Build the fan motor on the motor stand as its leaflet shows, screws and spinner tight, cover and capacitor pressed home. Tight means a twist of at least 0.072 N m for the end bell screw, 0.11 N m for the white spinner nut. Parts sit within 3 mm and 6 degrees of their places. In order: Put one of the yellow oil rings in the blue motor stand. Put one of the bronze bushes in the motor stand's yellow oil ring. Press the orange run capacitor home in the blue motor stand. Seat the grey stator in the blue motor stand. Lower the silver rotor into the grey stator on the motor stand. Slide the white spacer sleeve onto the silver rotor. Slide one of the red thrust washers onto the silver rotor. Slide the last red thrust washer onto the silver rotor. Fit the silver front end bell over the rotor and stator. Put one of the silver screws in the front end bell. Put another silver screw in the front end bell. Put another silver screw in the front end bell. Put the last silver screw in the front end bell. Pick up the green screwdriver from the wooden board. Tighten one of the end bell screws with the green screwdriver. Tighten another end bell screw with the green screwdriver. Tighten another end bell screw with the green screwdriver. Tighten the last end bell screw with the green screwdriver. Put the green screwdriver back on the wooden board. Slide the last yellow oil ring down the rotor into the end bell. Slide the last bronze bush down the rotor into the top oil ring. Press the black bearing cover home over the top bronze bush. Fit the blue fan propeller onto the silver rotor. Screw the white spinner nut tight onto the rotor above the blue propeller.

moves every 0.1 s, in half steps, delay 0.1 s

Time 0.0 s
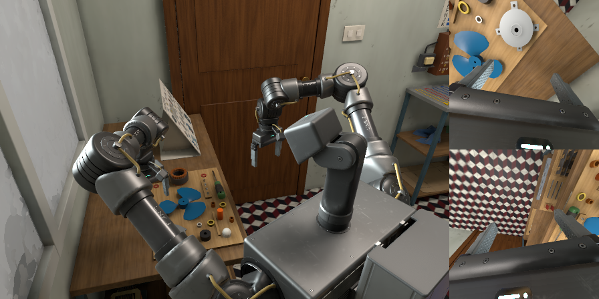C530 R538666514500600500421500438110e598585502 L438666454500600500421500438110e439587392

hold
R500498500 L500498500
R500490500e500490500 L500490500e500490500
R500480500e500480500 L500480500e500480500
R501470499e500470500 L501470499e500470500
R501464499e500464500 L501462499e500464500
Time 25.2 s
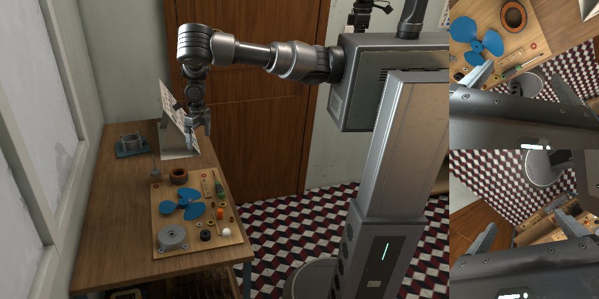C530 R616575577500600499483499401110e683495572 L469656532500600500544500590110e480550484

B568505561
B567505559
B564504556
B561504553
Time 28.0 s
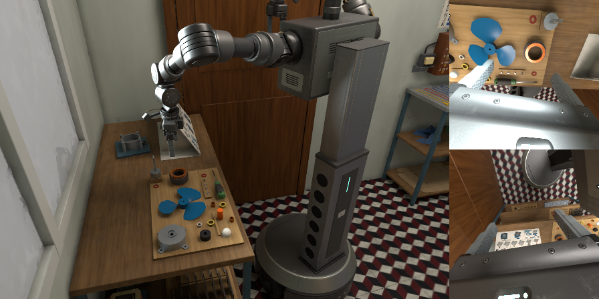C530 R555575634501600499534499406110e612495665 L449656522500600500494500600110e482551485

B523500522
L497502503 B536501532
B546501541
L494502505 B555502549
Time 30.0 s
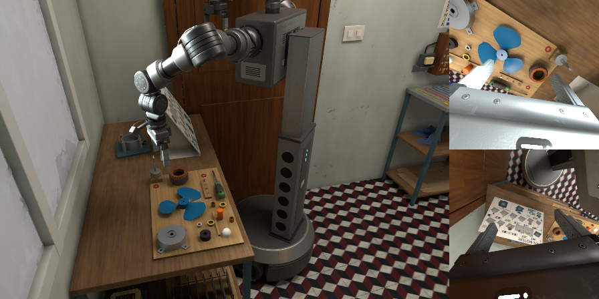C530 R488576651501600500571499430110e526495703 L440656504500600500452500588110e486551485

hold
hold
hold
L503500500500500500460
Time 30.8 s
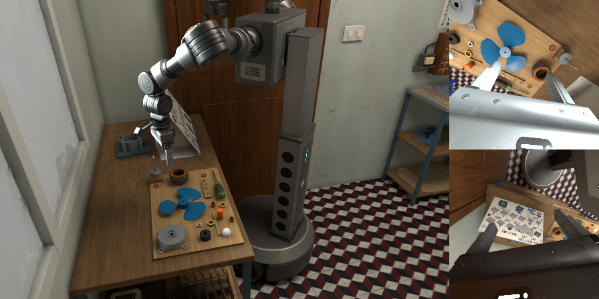C530 R488576651501600500571499430110e526495703 L447657502500600500447500585071e491548484

L590542480500482500471
L586560481500482500500e539512489
L583568481500484500500
L582570480500484500500
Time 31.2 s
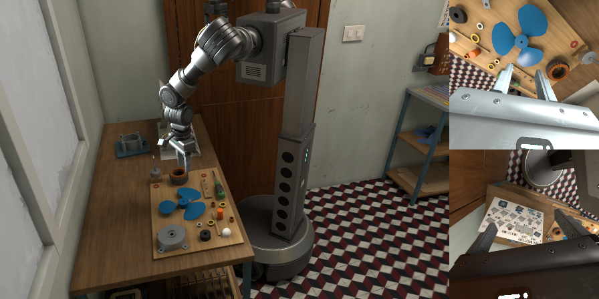C530 R488576651501600500571499430110e526495703 L465668499500600500437500578042e499549482

L584570480500484500500
L583568481500482500500e526534490
L584568483500484500500e526540490
L582568483500484500500e529544490
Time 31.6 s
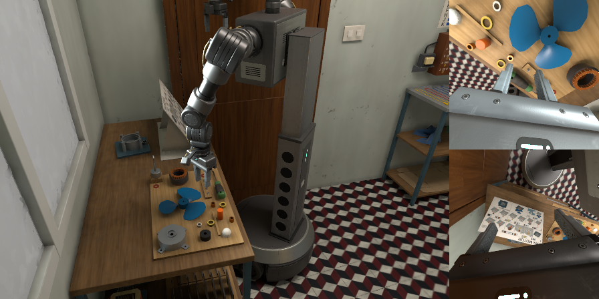C530 R488576651501600500571499430110e526495703 L484684494500600500427500569042e504555480

L574562484500486500500e530544492
L562554485500488500500e566552492
L544542489500492500500e598558495
L529530496500494500500e598562500
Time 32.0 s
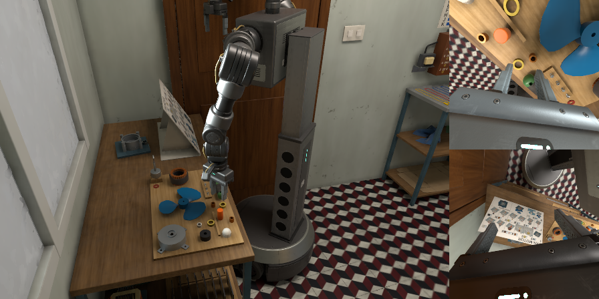C530 R488576651501600500571499430110e526495703 L494694492500600500423500563042e516566479

L514516501e557540503
hold
hold
hold
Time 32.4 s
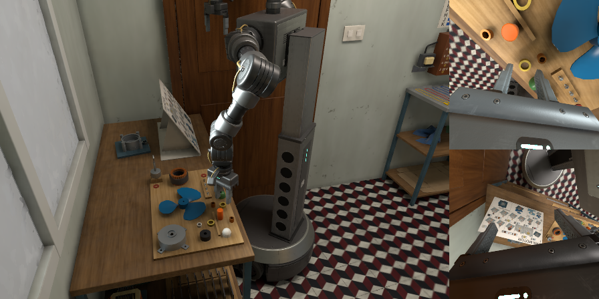C530 R488576651501600500571499430110e526495703 L496696492500600500422500562042e523571479

hold
L500512500e518522502
L499522499e535544506
L499526499e539550508
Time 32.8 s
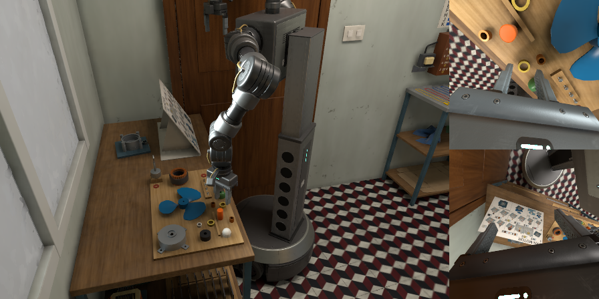C530 R488576651501600500571499430110e526495703 L496698491500600500422500562042e527575480

L499520501e528538507
L500516503e520532507
L501512501e513522505
L500508500e508514503
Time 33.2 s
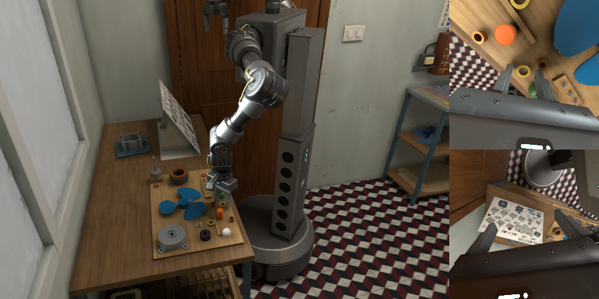C530 R488576651501600500571499430110e526496703 L495702492500600500422500562042e531582481

hold
hold
hold
hold
L500498500500500500479
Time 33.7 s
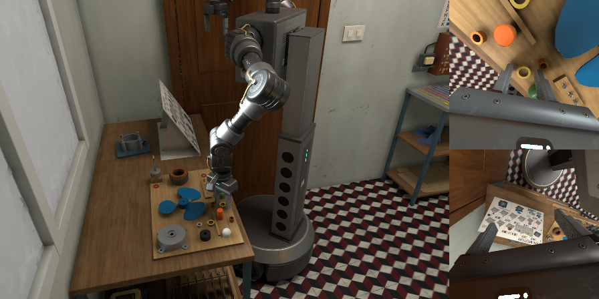C530 R488576651501600500571499430110e526495703 L495702492500600500422500562042e532583481

hold
hold
hold
hold
